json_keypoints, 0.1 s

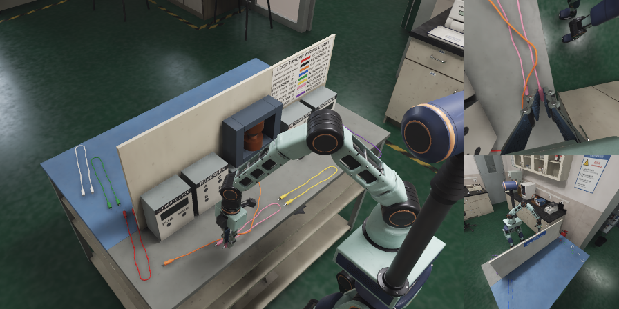R 409 342 888, 0 6 -100, -100 -6 0, 11. Base. Camera -190 854 2096, 53 -47 -70, -66 -75 0
{"arm": {"points": [408.5, 334.5, 1007.7, 424.0, 342.8, 888.0, 393.2, 341.1, 887.9]}, "base": [0.0, 0.0, 0.000]}

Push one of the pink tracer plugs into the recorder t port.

{"arm": {"points": [410.7, 335.5, 1066.8, 420.0, 342.5, 946.9, 400.0, 341.6, 947.0]}, "base": [-0.1, 0.0, 0.000]}
